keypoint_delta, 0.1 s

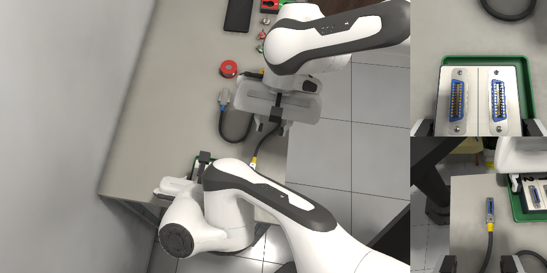R 113 724 335, -18 72 -67, -97 0 26, 42. L -56 823 226, 13 80 59, 98 0 -21, 80. Camera 852, -6 91 40, 100 7 0

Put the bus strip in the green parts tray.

R500500500 L500499500504500499496500501
